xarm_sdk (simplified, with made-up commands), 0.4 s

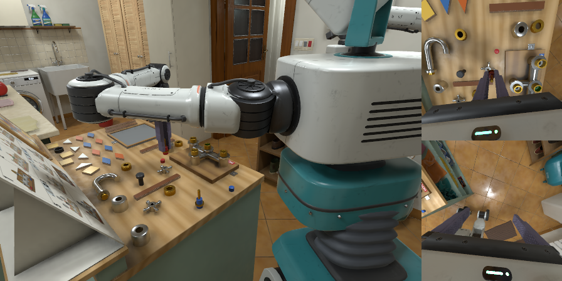R 384 -216 260, 0 0 -100, 0 -100 0, 128. L 421 417 100, 2 2 -100, 64 -77 0, 17. Base. Camera -369 388 481, 89 -16 -42, -18 -98 -2
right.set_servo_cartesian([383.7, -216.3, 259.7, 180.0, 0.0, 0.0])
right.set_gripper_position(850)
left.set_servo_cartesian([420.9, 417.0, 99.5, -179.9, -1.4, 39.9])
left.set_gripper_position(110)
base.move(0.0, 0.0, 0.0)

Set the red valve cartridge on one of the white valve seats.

right.set_servo_cartesian([383.6, -216.5, 259.6, 180.0, 0.0, 0.0])
left.set_servo_cartesian([403.5, 321.0, 119.6, -179.8, -2.3, 40.0])
left.set_gripper_position(64)
base.move(0.0, 0.1, 0.0)
